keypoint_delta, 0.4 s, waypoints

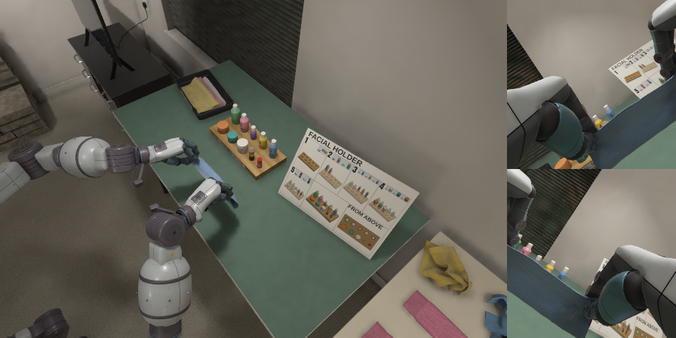R -109 866 549, 41 80 43, 54 -59 59, 0, tips 22 49 154, 30 65 155, 5 60 155. L -226 866 701, 53 81 27, -72 59 -37, 0, tips 15 -48 153, 26 -62 154, 4 -64 156. Base. Camera 1054, -1 80 60, 100 1 0

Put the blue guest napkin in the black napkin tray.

R501500499501500500501501500t502527489i499482493m501492496 L499500502500501500500501500t510475491i502517493m502512494 B515553500
